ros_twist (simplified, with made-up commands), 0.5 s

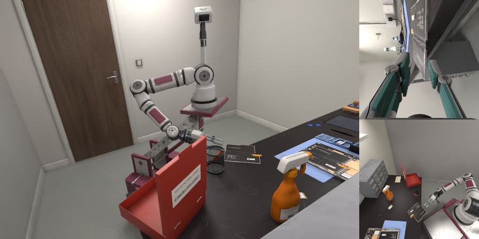R 393 -272 883, 95 21 -22, -22 -4 -97, 30. Camera 681 -1132 1413, -47 80 -38, 88 48 -8

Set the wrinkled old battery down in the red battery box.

twist: {linear: {x: 0.058, y: 0.012, z: -0.035}, angular: {x: 0.10, y: -0.39, z: 0.00}}
gripper: {position: 0.030}
